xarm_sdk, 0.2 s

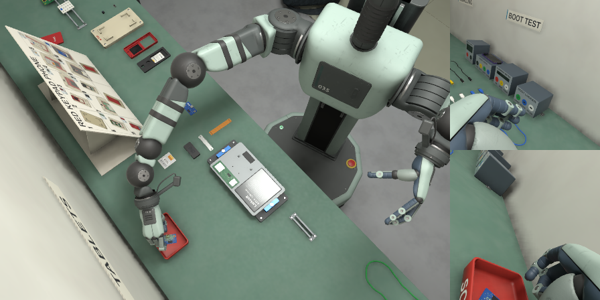R 704 -208 875, 17 31 -94, 75 58 32, 19, tips 14 17 91, 14 62 91, 6 36 62, -9 34 55. L 417 193 1158, 59 -64 -48, -69 -72 11, 81, tips 13 10 103, 18 -89 104, 3 -89 105, -11 -90 102. Base. Camera 759 46 1911, -32 -23 -92, -53 85 -2
right.set_servo_cartesian([704.1, -207.9, 874.6, 161.1, -7.7, 130.1])
right.set_gripper_position(205)
right.move_thumb(13.6, 16.8, 90.8)
right.move_index(13.8, 61.6, 91.5)
right.move_middle(5.5, 36.1, 62.4)
right.move_ring(-8.5, 33.6, 55.4)
left.set_servo_cartesian([417.2, 192.8, 1158.5, 167.0, -60.3, -32.5])
left.set_gripper_position(850)
left.move_thumb(12.6, 10.3, 103.3)
left.move_index(17.7, -89.0, 104.3)
left.move_middle(3.4, -89.5, 105.3)
left.move_ring(-10.6, -90.1, 102.1)
base.move(0.0, 0.0, 0.0)

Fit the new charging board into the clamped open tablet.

right.set_servo_cartesian([693.5, -210.4, 899.3, 160.8, -8.1, 126.1])
right.set_gripper_position(203)
right.move_index(13.8, 61.7, 91.4)
right.move_middle(5.5, 36.4, 61.9)
right.move_ring(-8.5, 33.6, 55.5)
left.set_servo_cartesian([416.8, 193.0, 1158.6, 167.2, -60.4, -32.7])
base.move(-0.1, 0.0, 0.0)
